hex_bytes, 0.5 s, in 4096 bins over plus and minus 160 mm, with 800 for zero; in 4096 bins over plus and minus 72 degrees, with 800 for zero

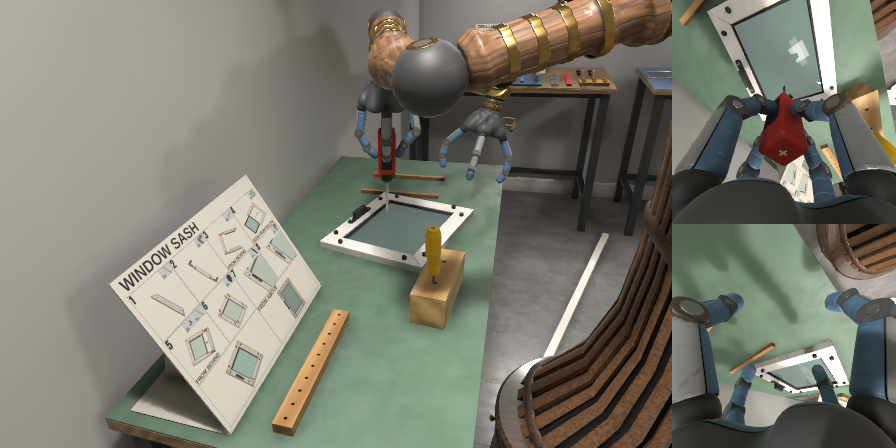R 371 573 1410, -27 95 -14, -29 -22 -93, 149, tips 0 -84 179, 85 0 179, 0 84 179, -84 0 179. L 99 413 1162, 0 100 3, 99 1 -11, 35, tips 0 26 178, 27 -1 179, -1 -28 178, -27 0 178. Base. Camera 653, -3 46 89, 100 6 0

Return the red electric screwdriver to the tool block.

7FF7FB8018008008003C6800800800800800800800800800800800800218B0B72E80281B7DEE5F800800800800800800800800800800800800800800800
